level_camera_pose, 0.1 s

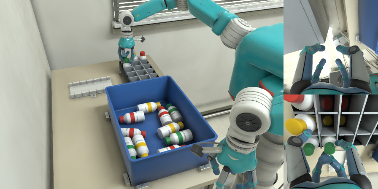R -87 587 1084, -5 99 -10, -45 -11 -89, 34, tips 0 -65 121, 24 0 127, 0 -17 79, -23 0 126. L 202 493 318, 2 100 0, -72 1 69, 43, tips 0 28 123, 28 0 123, 0 -28 123, -28 0 123. Base. Camera 693, -1 60 80, 100 1 0
R478647521495599490455489411034t500500500i500500500m500500500r500500500 L551623329502600500428501569043t500500500i500500500m500500500r500500500 B500500500

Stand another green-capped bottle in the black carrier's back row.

R479647522495599490455489411048t500486495i500500499 L551623330502600500428501569042
